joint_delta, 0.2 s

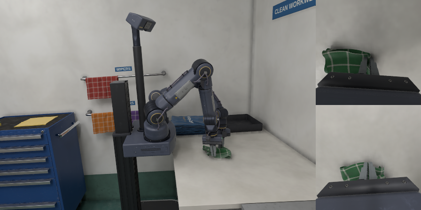R joints -12 51 -7 119 -61 14 -3, 397 -131 828, 9 4 -100, -93 35 -7, 3. L joints -1 71 26 88 -59 47 -14, 473 -9 815, -3 -9 -100, 97 23 -5, 8. Torso joints 577. Base. Camera 120 -1312 1420, -3 97 -22, 100 2 -7

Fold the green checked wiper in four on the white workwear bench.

R473486479523466485546497 L500503498500498497501496 B500500500
